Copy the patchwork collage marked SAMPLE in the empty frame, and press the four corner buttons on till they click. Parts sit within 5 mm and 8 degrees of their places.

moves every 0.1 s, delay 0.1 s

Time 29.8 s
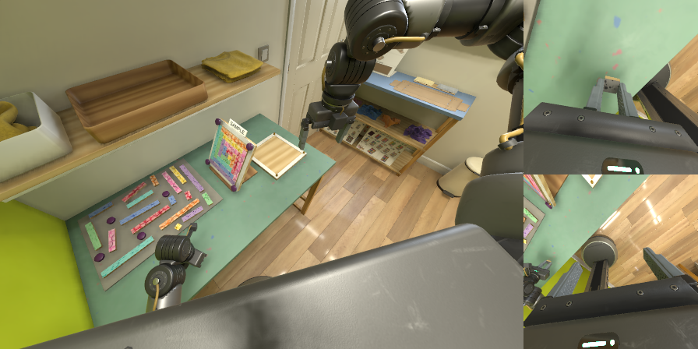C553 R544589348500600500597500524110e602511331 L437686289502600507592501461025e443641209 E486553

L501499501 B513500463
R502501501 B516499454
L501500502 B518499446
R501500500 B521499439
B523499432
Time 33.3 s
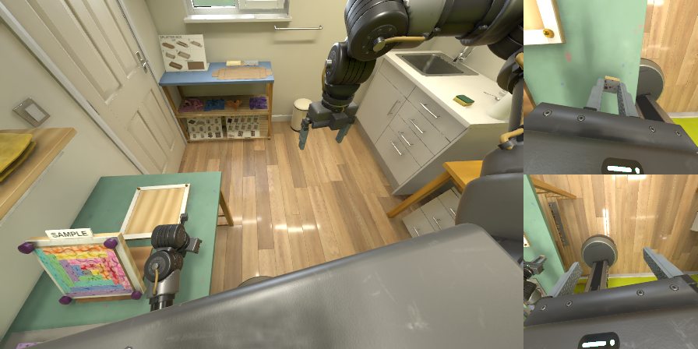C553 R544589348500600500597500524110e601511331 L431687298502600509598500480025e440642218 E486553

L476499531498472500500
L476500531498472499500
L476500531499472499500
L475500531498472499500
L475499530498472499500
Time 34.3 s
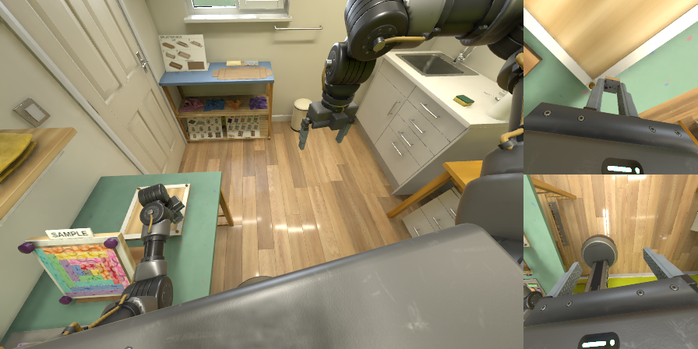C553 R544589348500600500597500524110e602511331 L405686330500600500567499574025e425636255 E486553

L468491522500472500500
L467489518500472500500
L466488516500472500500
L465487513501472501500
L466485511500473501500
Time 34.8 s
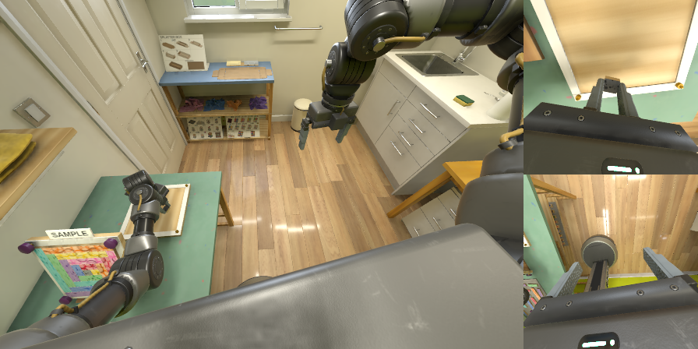C553 R544589348500600500597500524110e602511331 L389682340501600500524500597025e417628269 E486553

L466485509500479500500
L469486508500486500500
L477490506500493500500
L484493504
L492497502
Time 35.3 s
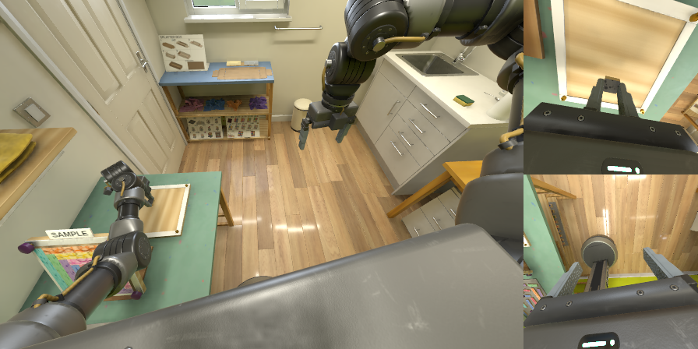C553 R544589348500600500597500524110e602511331 L373675345500600500493500600025e410620278 E486553

hold
L500499500
hold
hold
hold
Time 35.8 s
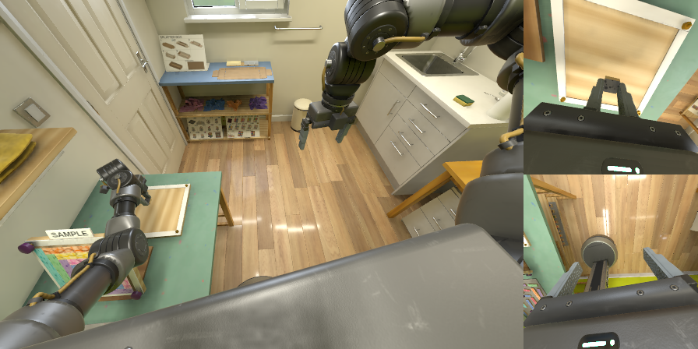C553 R544589348500600500597500524110e602511331 L371675345500600500492500600025e408619279 E486553

hold
L500507500
L501516500
L501527501
L501532502
L500533502
L500530501
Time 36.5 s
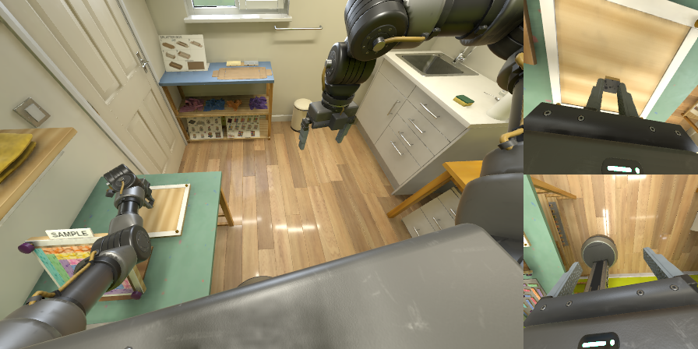C553 R544589348500600500597500524110e602511331 L371682346501600500492500600025e410618281 E486553

L500523501
L501516500
L500508500
L500503499500500500510
L500500500500500500506
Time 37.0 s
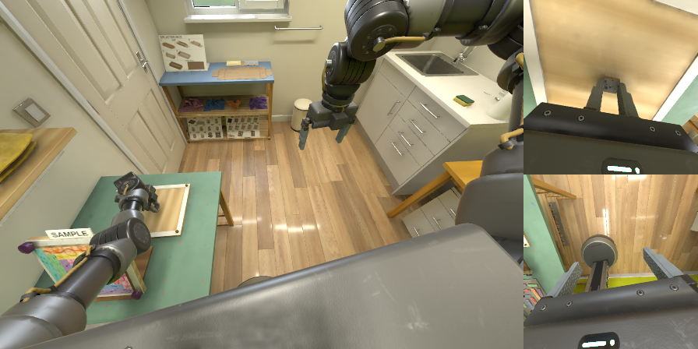C553 R544589348500600500597500524110e602511331 L371694346500600500492500600025e410615284 E486553

hold
hold
hold
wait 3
E507497
E527490
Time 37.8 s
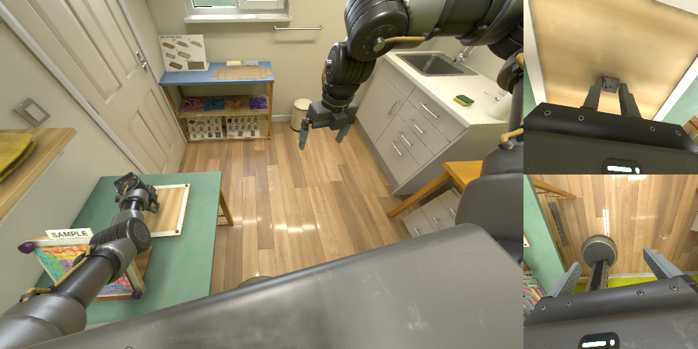C553 R544589348500600500597500524110e602511331 L371695346500600500492500600031e409615284 E486553

E558478
E593466
E623455
E644447
E653443
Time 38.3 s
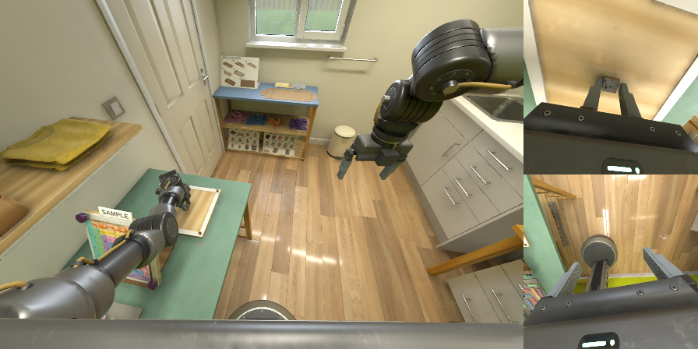C547 R577591327500600500600500492110e627513293 L413697378500600500524500597031e430617308 E504547

E650444
E636450
E610460
E575472
hold
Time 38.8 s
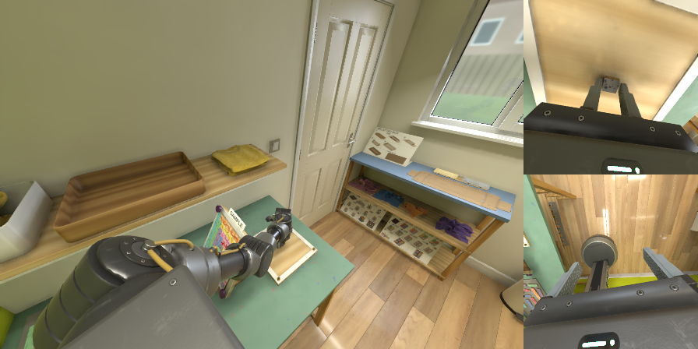C532 R620597253500600500572500431110e637518195 L526702397500600500580500560031e494622332 E544532

hold
hold
hold
hold
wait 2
L500494498
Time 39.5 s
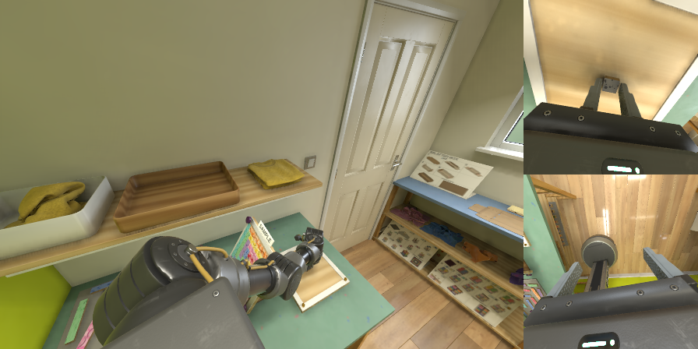C528 R623598228500600500557500418110e628520168 L558703388500600500590500543031e515624330 E555528

L500487495
L501481484
L503480471501498500504
L506486455500496500500
L507493446500494500500
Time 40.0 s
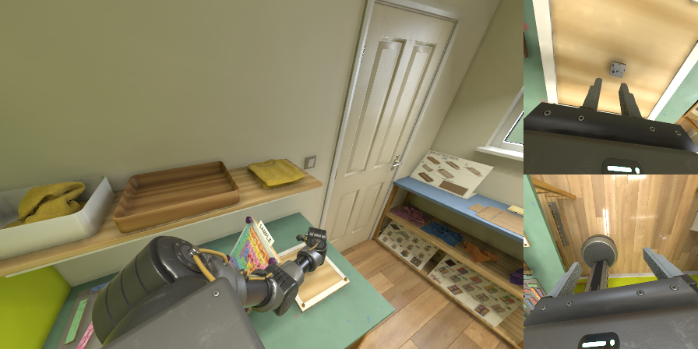C528 R623598228500600500557500418110e628520168 L559696380500600501589500545035e511630324 E555528

L505499441499494500500
L501501442500493500500
L495501442499493500500
L488501442499493501500
L480500445499493501500
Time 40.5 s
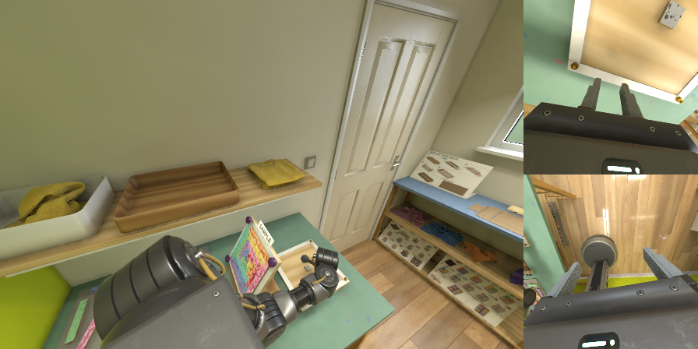C528 R623598228500600500557500418110e628520168 L559695352501600500584499554035e501641309 E555528

L474501446500493500500
L468501450500493500500
L463501454499493500500
L458501459499493500500
L453501463499493501500
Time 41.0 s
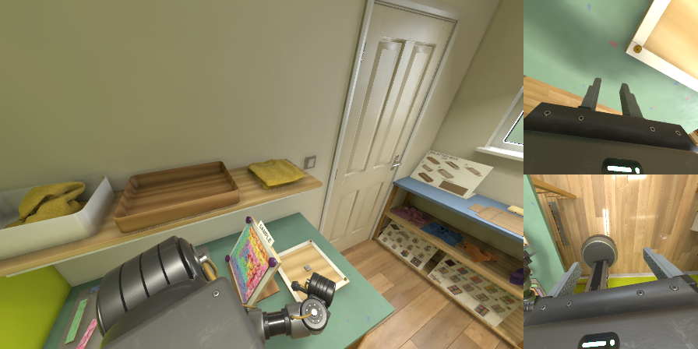C528 R623598228500600500557500418110e628520168 L545695327501600500577499564035e479648305 E555528

L449501470500493501500
L446501476500494501500
L446501481500494500500
L447500485499494500500
L454500488499495500500
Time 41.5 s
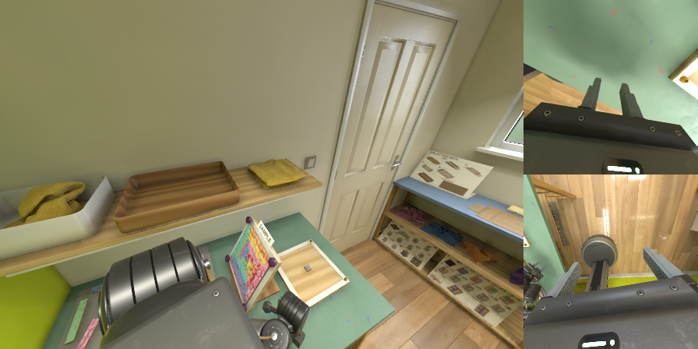C528 R623598228500600500557500418110e628520168 L520695314501600501570499572035e452647306 E555528

L464500491
L474501493
L483501496
L492501498
L497500500
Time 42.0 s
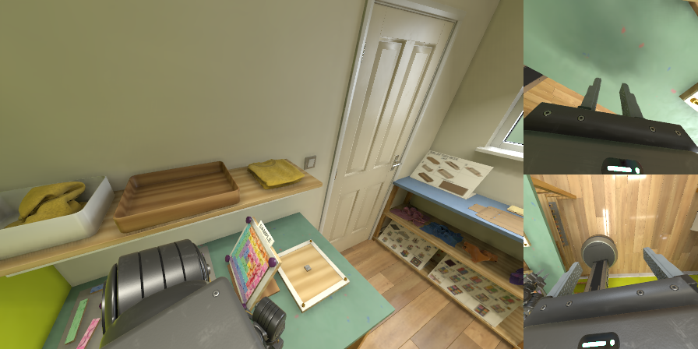C528 R623598228500600500557500418110e628520168 L505695310501600500567500574035e435644303 E555528

hold
hold
hold
B498500504
B494500515
B488500531
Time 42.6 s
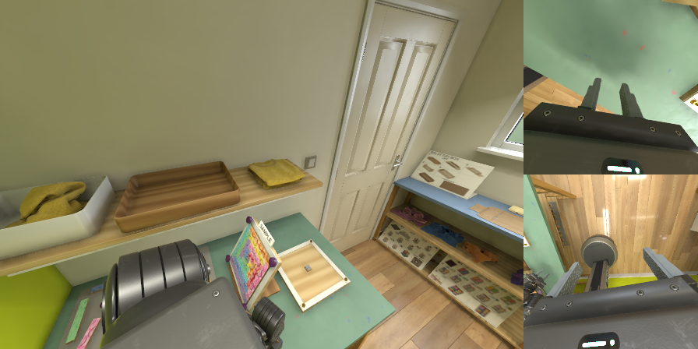C528 R623598228500600500557500418110e628520168 L505695310500600500567500574035e435643303 E555528

R498499501 B481499547
L497500500 B476499561
R496498501 B472498569
B470498573
R500500500 B470498574
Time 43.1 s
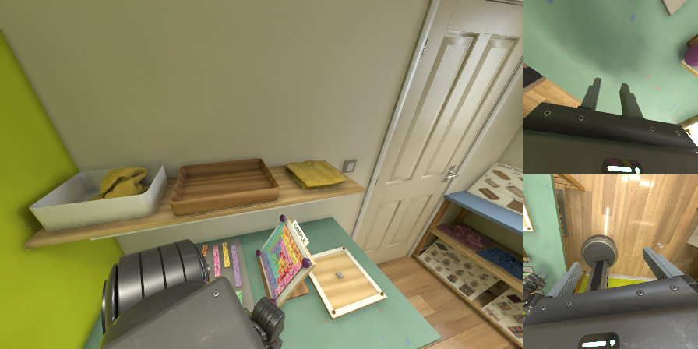C528 R623598228500600500557500418110e628520165 L505696310500600500567500574035e438643305 E555528

L500499499 B472498568
B476499560
B481499546
R501501499 B487499532
R502501499 L502500500 B493500515
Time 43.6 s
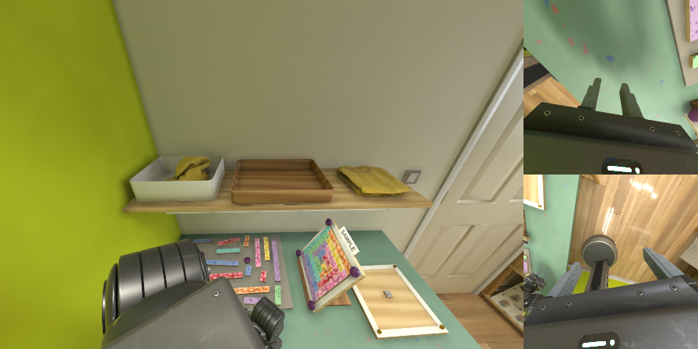C528 R623598229500600500557500418110e629519167 L505695310501600500567500574035e436643304 E555528

R502501498 L503500500
hold
hold
hold
hold
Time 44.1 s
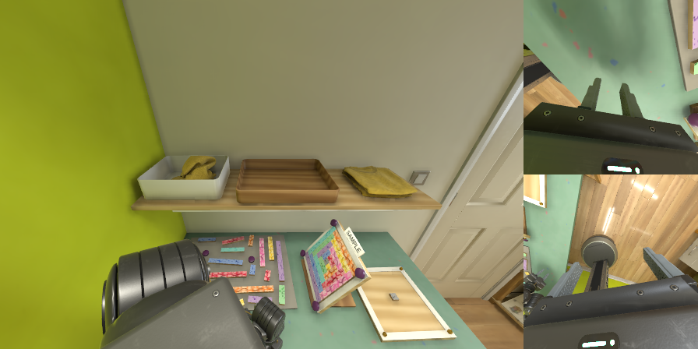C528 R623598228500600500557500418110e628520168 L505695310500600500567500574035e434643303 E555528

L497500507500497500500
L495500516500493500500
L492500526500485500500
L489500532500477500500
L487500536500473500500
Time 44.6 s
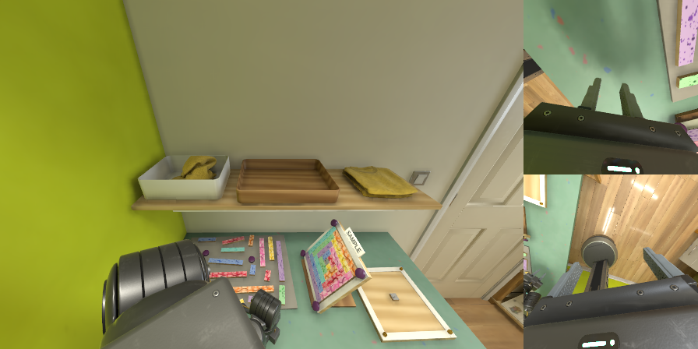C528 R623598228500600500557500418110e628520168 L502695317501600500556500583035e434644302 E555528

L486500537500472500500e505502498
L486500537500472500500e507503495
L486500535500472501500e508504492
L483500534500472501500e507504493
L480501533501472501500e506503496
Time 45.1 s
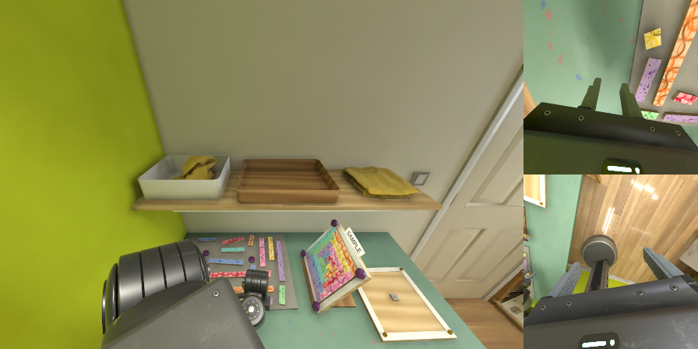C528 R623598228500600500557500418110e628520168 L496695335501600499511501599035e437645299 E555528

L475500529501473500500e504502494
L471501525501473500500e501501493
L469502520500477500500e501502491
L472504516500482501500e505504488
L479507512500489501500
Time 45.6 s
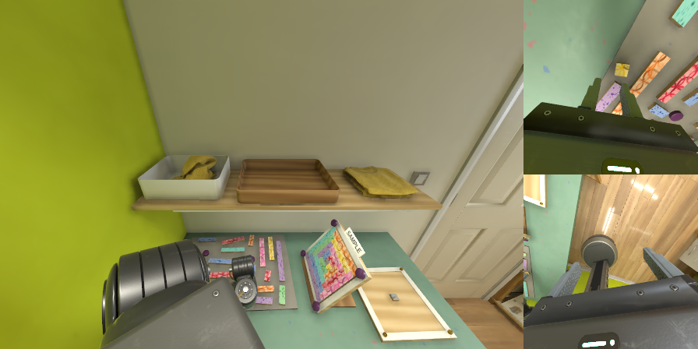C528 R623598228500600500557500418110e628520168 L484696347501600499470501596035e440646296 E555528

L487509506
L495507503
L498503501
hold
hold
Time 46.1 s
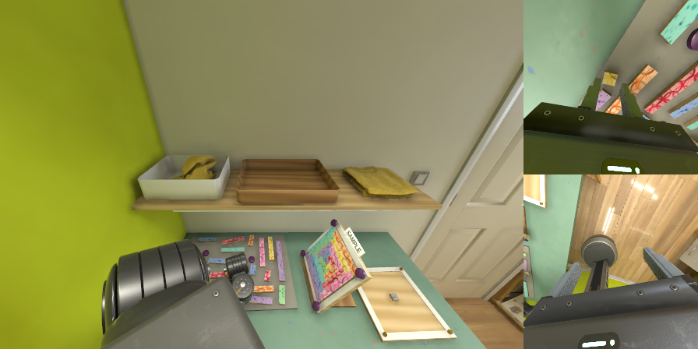C528 R623598228500600500557500418110e628520168 L478699351500600499461501592035e443648292 E555528

hold
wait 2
L500507499
L500514498
L500517497
L501514499
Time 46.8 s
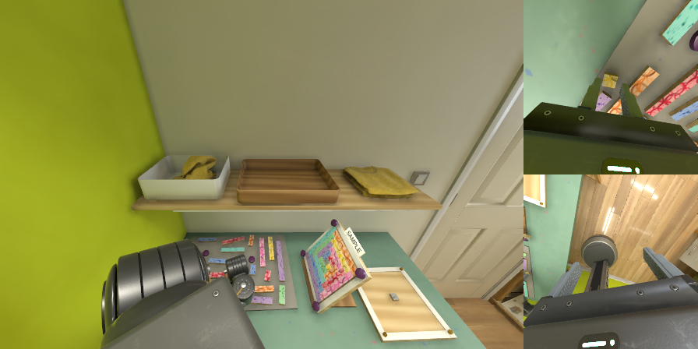C528 R623598228500600500557500418110e628520168 L478701350500600499461501592035e446649290 E555528

L500509500
hold
hold
L500499500501501500486
hold
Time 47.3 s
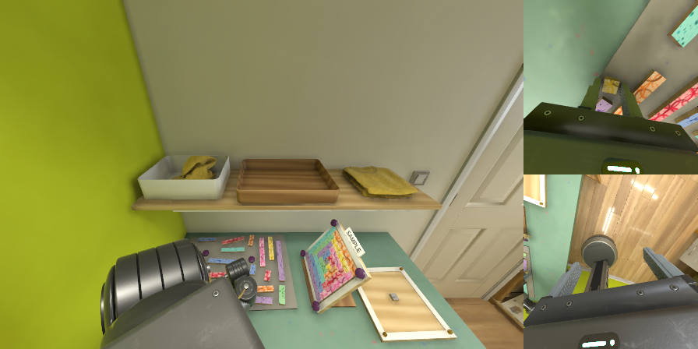C528 R623598228500600500557500418110e628520168 L478705350500600500461501592035e451650287 E555528

L500500499500500500500
hold
L500500500500500500493
L500500500500500500500
L500500500
hold
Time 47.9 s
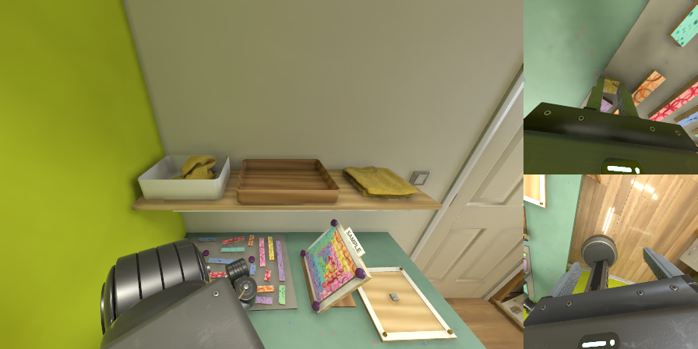C528 R623598228500600500557500418110e628520168 L478705350500600500462500592025e451650287 E555528

hold
L501492500
L503484499500501500500
L508478496500508500500
L515478492500516500500
L520483490500523500500
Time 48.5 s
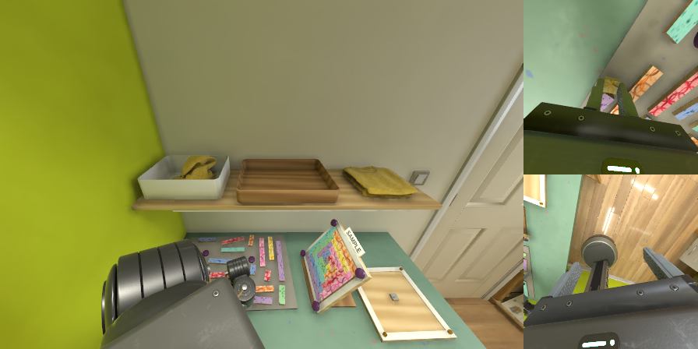C528 R623598228500600500557500418110e628520168 L479700349500600500465500594025e444648290 E555528

L523490489499527500500
L524496488499529499500
L525499487500529499500
L524500486500529499500
L523500486500529500500
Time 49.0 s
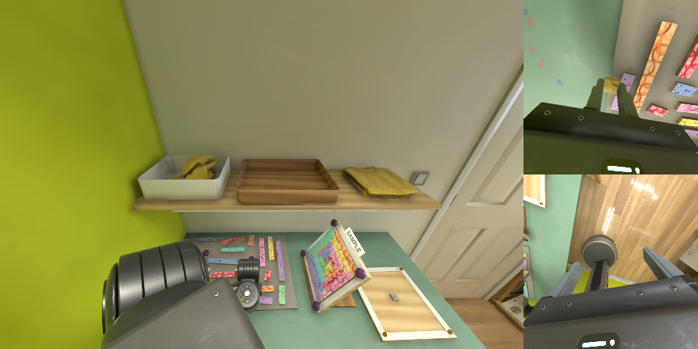C528 R623598228500600500557500418110e628520168 L490695343500600500509500600025e441647293 E555528

L522500485500530500500
L522500484500529500500
L522500483500529499500
L521499483500528499500
L521499483500529500500
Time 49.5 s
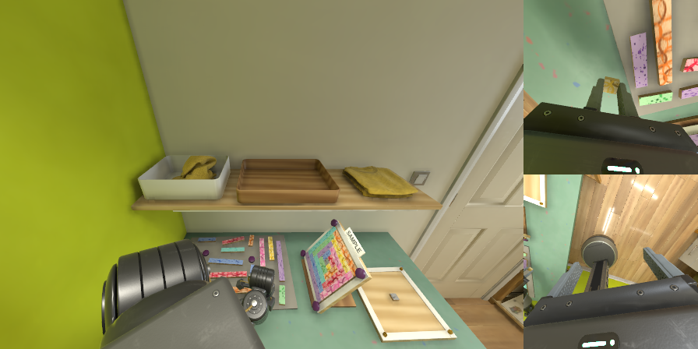C528 R623598228500600500557500418110e628520168 L501695337500600500552500585025e444648292 E555528

L520500483500529500500
L520500482500529500500
L520500481499529500500
L518499481500529500500
L518500480500529499500e506501500
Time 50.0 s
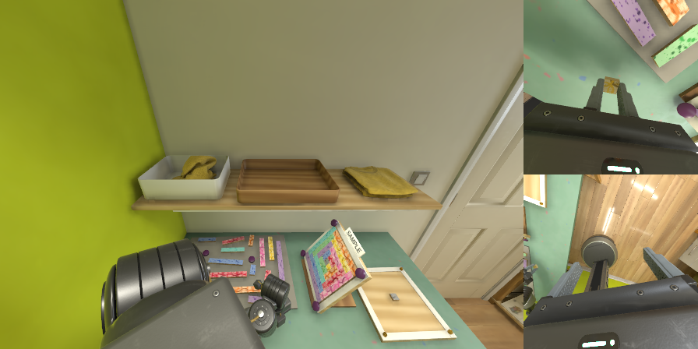C528 R623598228500600500557500418110e628520168 L512695327500600500589500545025e447649292 E555528

L518500480500529499500e505501500
L517500480500528500500
L516500479500529500500
L516500478501528499500
L516499476500525498500
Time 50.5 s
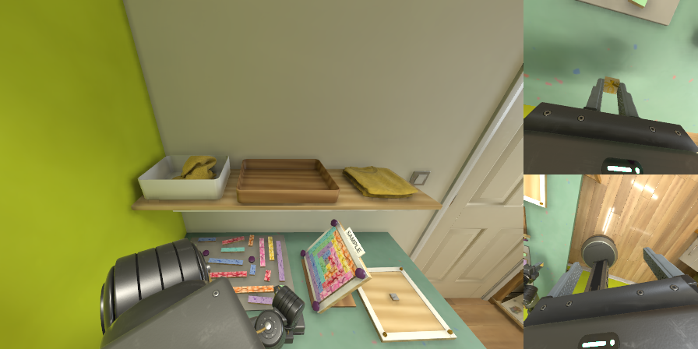C528 R623598228500600500557500418110e628520168 L520695317500600501600500496025e449649292 E555528

L516499475500520499500
L514500479500512500500
L510500485499505501500
L505500492499501501500
hold
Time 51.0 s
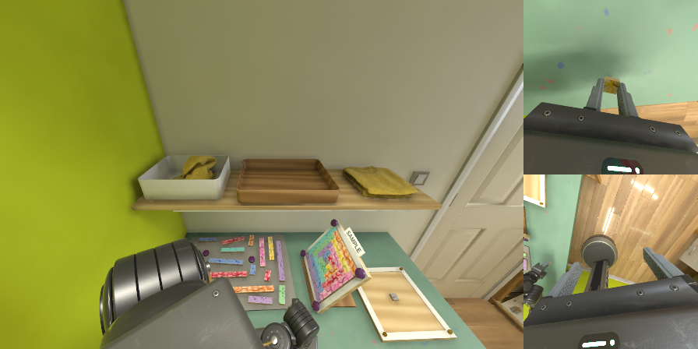C528 R623598228500600500557500418110e628520168 L527695307501600501594499467025e452650292 E555528

hold
hold
B503500496
B511500486
B522499470
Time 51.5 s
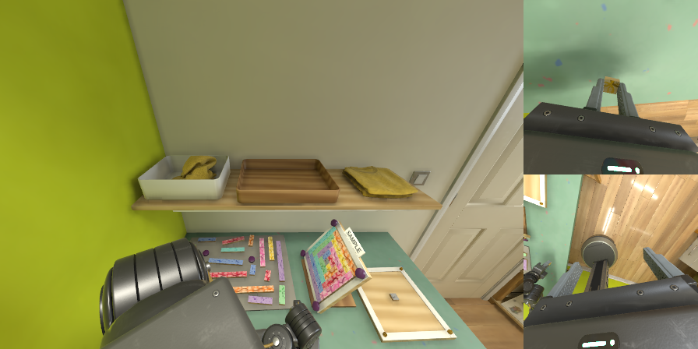C528 R623598228500600500557500418110e628520168 L528695306501600500595500467025e453650292 E555528

R503502500 B533499453
L504501501 B543498440
B551497431
R503501499 L503500499500500501500 B555496424
B556496424
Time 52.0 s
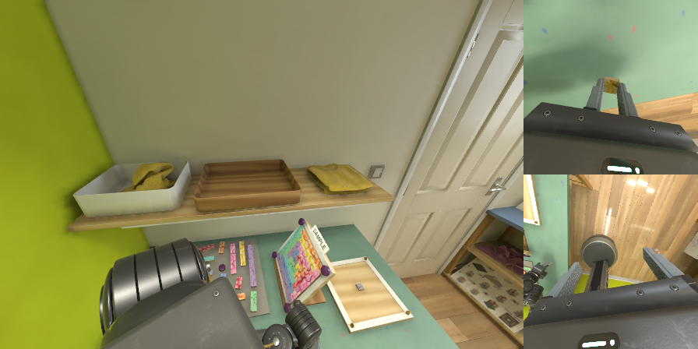C528 R623598228500600500557500418110e628520167 L528695305501600500595499467025e453650292 E555528

B554496427
B549497434
B542497443
L498499500 B534498456
B522499471
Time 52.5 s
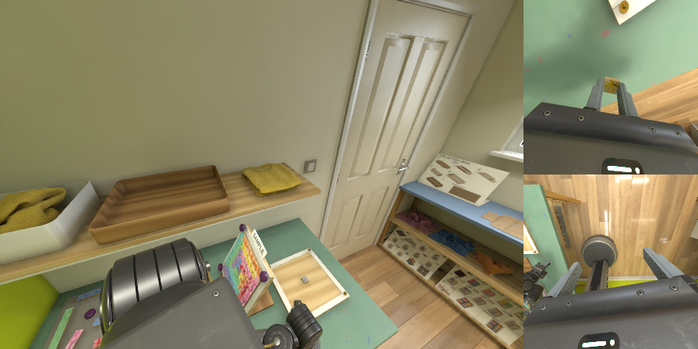C528 R623599227500600500557500418110e627520167 L528695305500600500595500468025e453650292 E555528

R497499500 B510499489
R496498501 L496499499
hold
hold
hold
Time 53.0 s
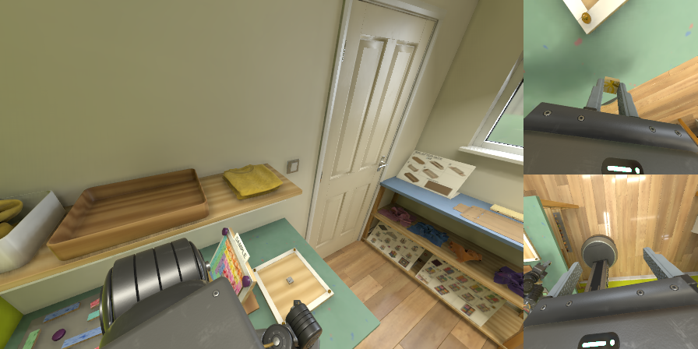C528 R623598228500600500557500418110e628520168 L528695306500600500595500468025e453650292 E555528

hold
hold
hold
hold
hold
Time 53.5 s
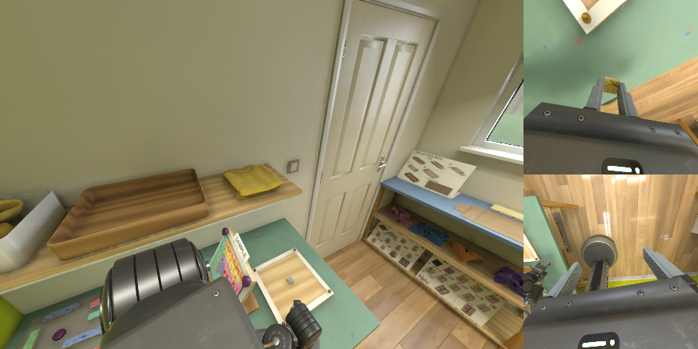C528 R623599228500600500557500418110e628520168 L527695306500600500595500468025e453650292 E555528

hold
L502500508501499498500 B500500500
L504500517503497496500
L507500532503491496500
L508500544502485497500
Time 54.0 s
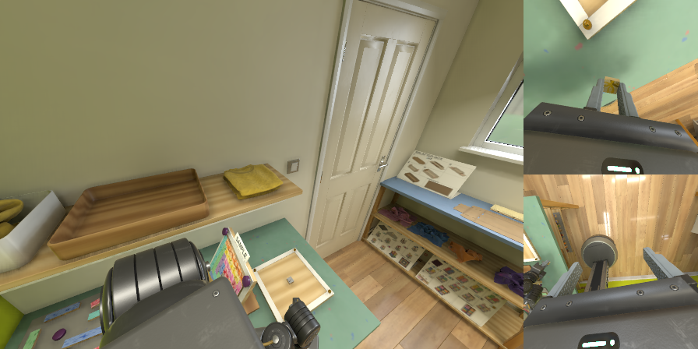C528 R623598228500600500557500418110e628520168 L528695309502600502595498469025e453650292 E555528

L510500555501480498500
L511500560501478499500
L512500562501477501500
L511500562500477501500
L511499562498477502500
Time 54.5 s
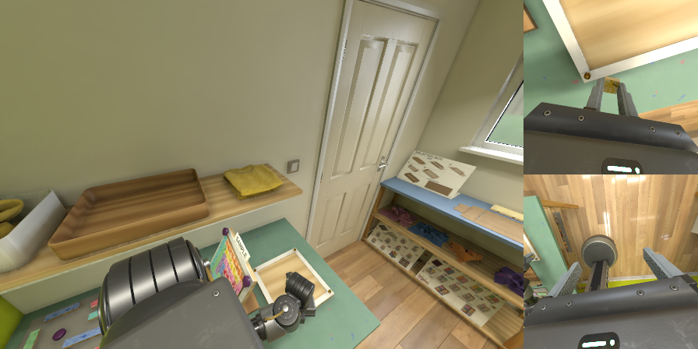C528 R623598228500600500557500418110e628520168 L533695331505600504600496497025e465650296 E555528

L511499560496477502500
L511499558497478502500
L510500554498480501500
L508501546499485500500
L506502537500490500500
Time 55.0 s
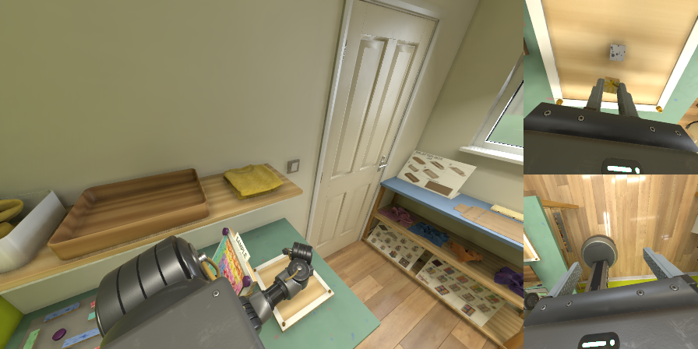C528 R623598228500600500557500418110e628520168 L539696363500600500593500538025e486645310 E555528

L504504525501495500500
L502506516
L501505507
hold
hold
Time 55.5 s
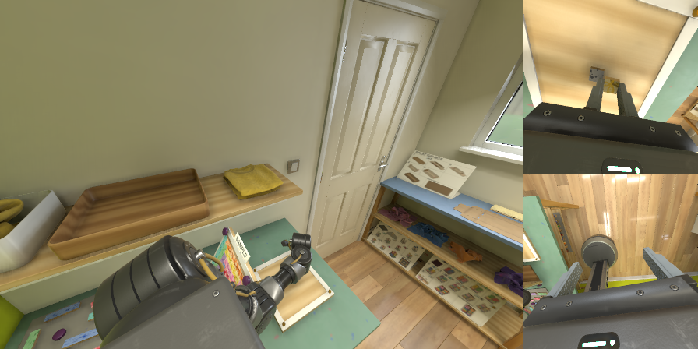C528 R623598228500600500557500418110e628520168 L541698376500600500588500547025e495641316 E555528

hold
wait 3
L499502499
L499504499
L499507499
L500508499
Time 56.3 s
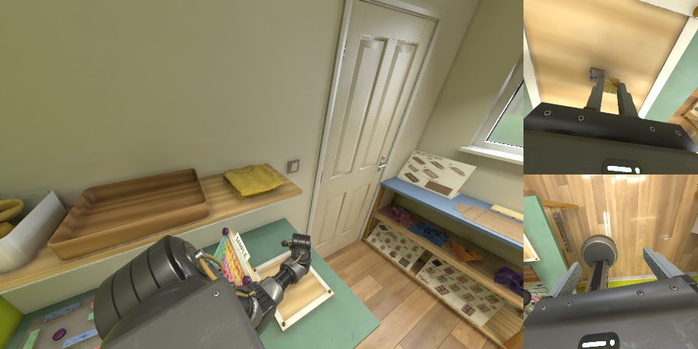C528 R623598228500600500557500418110e628520168 L541699375500600500589500546025e495641316 E555528

L500508499
L500506500
L499504500
hold
L498501499
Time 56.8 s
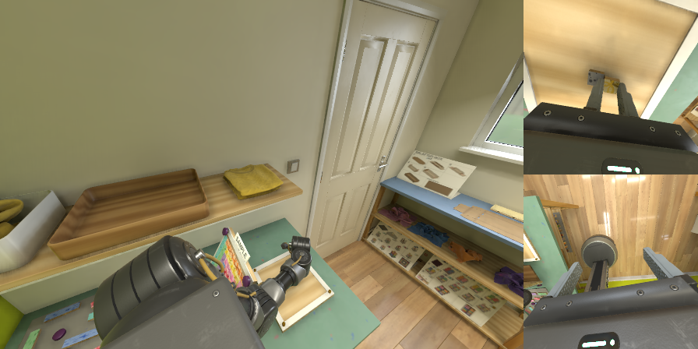C528 R623598228500600500557500418110e628520168 L541702375500600500589500546025e496641315 E555528

hold
hold
L500499500500499500510
L500499500500499500506
L500500500500500500500
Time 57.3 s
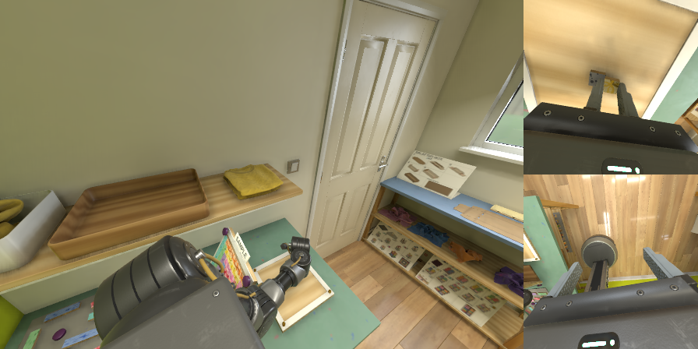C528 R623598228500600500557500418110e628520168 L540702375500600500589500547025e496641314 E555528

L500500500
hold
hold
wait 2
L500493498
L500486493500501500500
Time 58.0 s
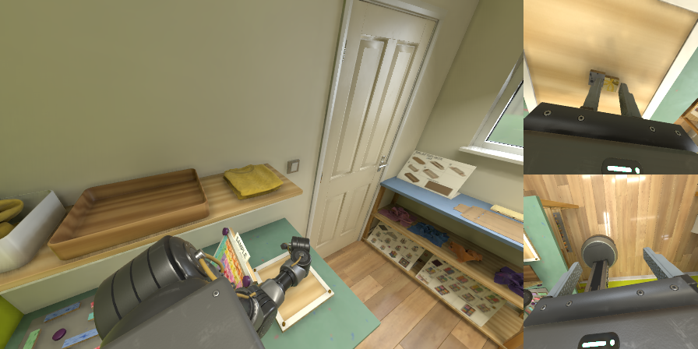C528 R623598228500600500557500418110e628520168 L540702375500600500588500547031e495641314 E555528

L501482478500504500500
L502485462500509500504
L502491447500516500500
L500496438501521500500
L497500434502523499500
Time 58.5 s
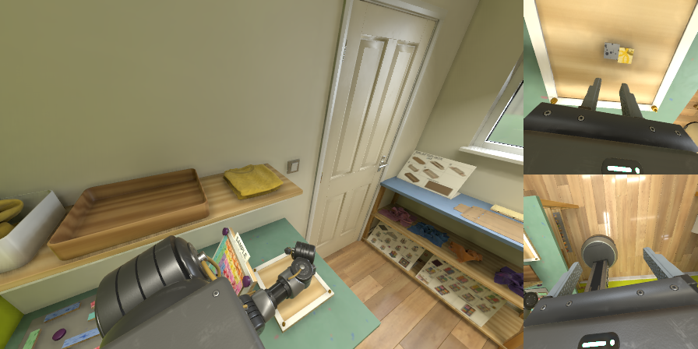C528 R623598228500600500557500418110e628520168 L541695359500600501595500533035e487645310 E555528

L493501434503524498500
L488501434502524498500
L483501437501524499500
L474501441501524499500
L465501446501524499500
